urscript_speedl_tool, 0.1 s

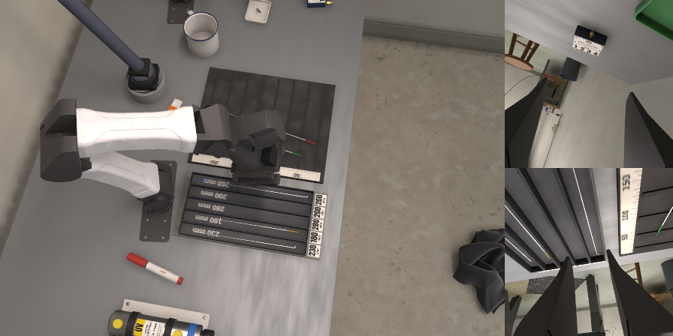R -5 943 329, 44 89 -8, 17 1 99, 34. L 35 908 890, 71 70 -5, -8 15 99, 75. Camera 1032, -1 94 35, 100 1 0

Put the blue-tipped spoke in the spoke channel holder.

speedl(in_tool([-0.009, -0.010, -0.141, 0.01, 0.04, 0.03]), a=5) # right
rq_move(4) # right
speedl(in_tool([0.000, 0.000, 0.000, 0.00, 0.00, 0.00]), a=5) # left
rq_move(0) # left
